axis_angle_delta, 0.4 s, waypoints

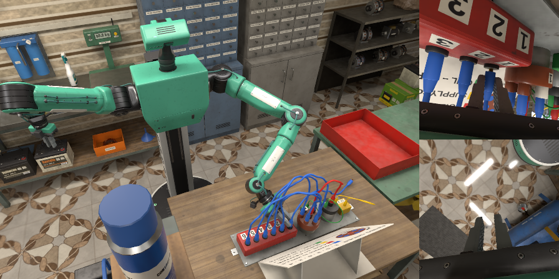R -38 -618 239, 1 0 -100, 50 87 1, 17. L 702 297 90, 75 43 -50, -50 87 -1, 15. Base. Camera 1214 -220 1128, -72 25 -65, 35 93 -3

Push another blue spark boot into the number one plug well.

right position: 0.0 0.0 0.0
left position: 0.1 0.0 -1.4; rotation: -0.44 0.85 -0.30 0.4; gripper: 0.0
base: 0.0 0.0 0.0
